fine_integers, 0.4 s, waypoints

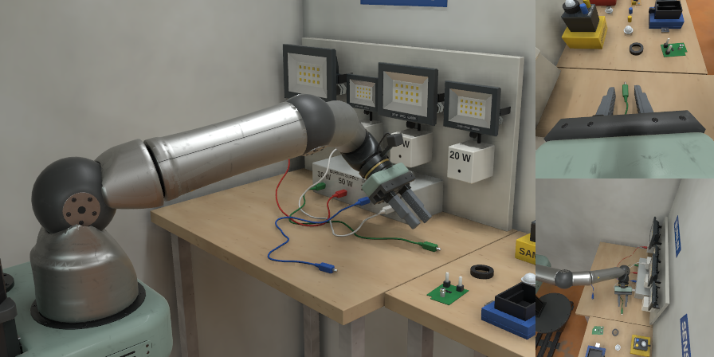R 729 -40 61, 12 -76 -64, -99 -16 1, 34. Base. Camera -291 -888 573, 57 76 -30, 79 -61 -4
72863,-4001,6127,18573,-15761,8592,3388,0,0,0

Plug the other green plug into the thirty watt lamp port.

73344,-6028,1739,18326,-16044,8536,3388,1,8,-1
